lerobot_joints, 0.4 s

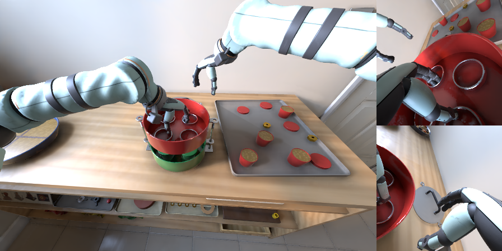R joints 124 48 -86 75 126 -67 29, 630 -17 202, 0 0 -100, 71 70 0, 66, tips 13 0 104, 18 79 105, 3 78 105. L joints 97 62 -60 114 104 -79 56, 521 67 125, -1 0 -100, -72 69 1, 56, tips 13 -5 104, 18 -73 105, 4 -75 105. Torso joints 150. Base. Head 4 29. Camera 219 7 414, 72 6 -69, 7 -100 -2
{"right_j1.pos": 123.5, "right_j2.pos": 47.7, "right_j3.pos": -86.2, "right_j4.pos": 75.0, "right_j5.pos": 126.1, "right_j6.pos": -67.4, "right_j7.pos": 28.6, "right_grip.pos": 82, "right_thumb_x.pos": 13.1, "right_thumb_y.pos": -0.4, "right_thumb_z.pos": 104.4, "right_index_x.pos": 17.8, "right_index_y.pos": 78.7, "right_index_z.pos": 105.2, "right_middle_x.pos": 3.0, "right_middle_y.pos": 78.5, "right_middle_z.pos": 105.0, "left_j1.pos": 97.1, "left_j2.pos": 61.9, "left_j3.pos": -60.3, "left_j4.pos": 114.0, "left_j5.pos": 103.7, "left_j6.pos": -79.4, "left_j7.pos": 55.9, "left_grip.pos": 70, "left_thumb_x.pos": 12.9, "left_thumb_y.pos": -5.2, "left_thumb_z.pos": 104.4, "left_index_x.pos": 17.5, "left_index_y.pos": -73.2, "left_index_z.pos": 105.5, "left_middle_x.pos": 4.0, "left_middle_y.pos": -74.7, "left_middle_z.pos": 105.0, "t1.pos": 149.9, "forward.pos": 0.0, "left.pos": 0.0, "turn_left.pos": 0.0, "pan.pos": 3.9, "tilt.pos": 28.9}

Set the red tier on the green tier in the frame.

{"right_j1.pos": 123.5, "right_j2.pos": 47.7, "right_j3.pos": -86.2, "right_j4.pos": 75.0, "right_j5.pos": 126.0, "right_j6.pos": -67.4, "right_j7.pos": 28.6, "right_grip.pos": 82, "right_thumb_x.pos": 13.1, "right_thumb_y.pos": -0.7, "right_thumb_z.pos": 104.4, "right_index_x.pos": 17.8, "right_index_y.pos": 78.9, "right_index_z.pos": 105.1, "right_middle_x.pos": 3.0, "right_middle_y.pos": 78.6, "right_middle_z.pos": 105.0, "left_j1.pos": 96.3, "left_j2.pos": 61.9, "left_j3.pos": -60.4, "left_j4.pos": 113.9, "left_j5.pos": 102.9, "left_j6.pos": -78.9, "left_j7.pos": 55.4, "left_grip.pos": 51, "left_thumb_x.pos": 14.6, "left_thumb_y.pos": -33.7, "left_thumb_z.pos": 99.6, "left_index_x.pos": 16.8, "left_index_y.pos": -54.6, "left_index_z.pos": 103.3, "left_middle_x.pos": 3.7, "left_middle_y.pos": -64.8, "left_middle_z.pos": 103.8, "t1.pos": 150.0, "forward.pos": -0.1, "left.pos": 0.2, "turn_left.pos": 0.0, "pan.pos": 3.9, "tilt.pos": 29.0}
